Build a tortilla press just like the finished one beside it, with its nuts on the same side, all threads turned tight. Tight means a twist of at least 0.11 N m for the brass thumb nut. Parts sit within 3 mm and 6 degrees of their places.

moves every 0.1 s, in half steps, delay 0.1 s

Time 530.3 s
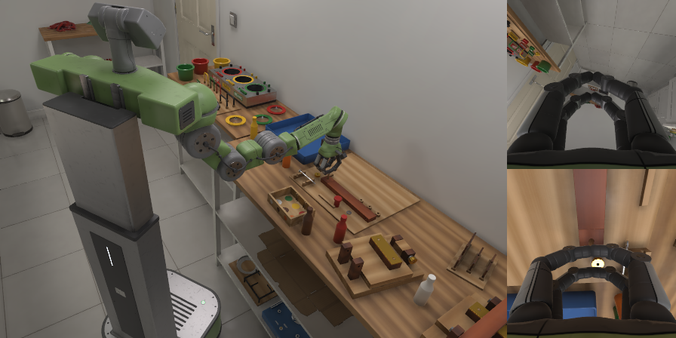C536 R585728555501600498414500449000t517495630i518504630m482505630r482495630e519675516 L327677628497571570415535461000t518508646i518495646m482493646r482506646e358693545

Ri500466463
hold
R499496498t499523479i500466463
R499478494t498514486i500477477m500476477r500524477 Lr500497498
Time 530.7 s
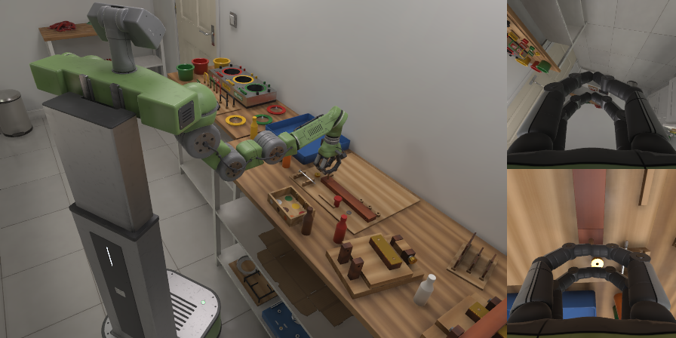C536 R585728555501600498414499449000t521495630i518504630m482505630r482495630e519675516 L327677628497571570415535461000t518508646i518495646m482493646r482506646e358693545

R500458484503500501500t498494496i500503495m500502495r500497495
R503452447507500503500t499476501i500525500m500524500r500475500
R506460405511498507500t500474503i500529503m500527502r500472502
R510478380515498510500t500480503r500477503 Lm500503499
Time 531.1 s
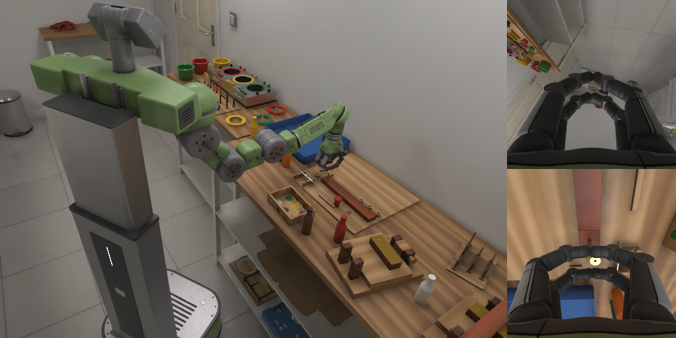C536 R585720548500600501414500449017t519481629i518515628m482515629r482484628e519673509 L327677628497571570415535461000t518508646i518495646m482494646r482507646e358693545

R511494374516498511500t500492500i500511501m500511501r500490501
R510514387515498510500t500499500i500503500m500503500
R507524410511498507500
R503530442508498505500i500499500
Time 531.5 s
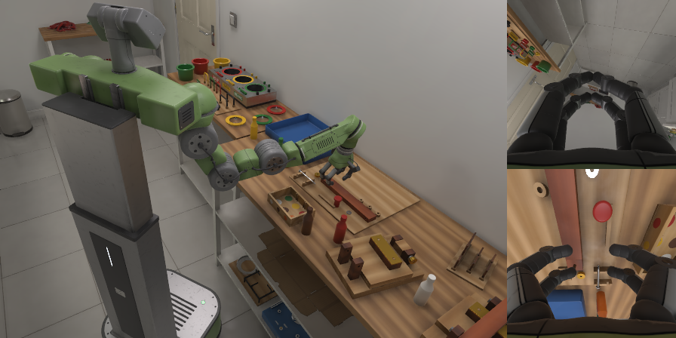C536 R587721524493599513415501447047t519468631i518531631m482531631r482469630e519675495 L327677627497571570415535461000t518508646i518495646m482493646r482507645e358693545

R500526469
R498516489m500499500r500501501
R498504497t499501500
Rr500501500
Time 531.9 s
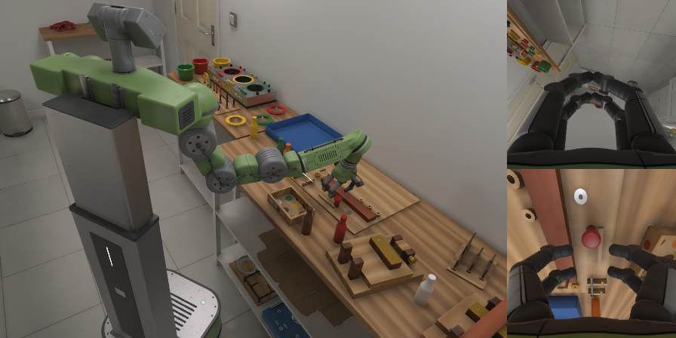C536 R588725518491598515415500447046t519469631i518531631m482531631r482469631e519677493 L327677628497571570415535461000t518508646i518495646m482493646r482507645e358693545

hold
hold
R497516499
R497534499501500502500
R497538499
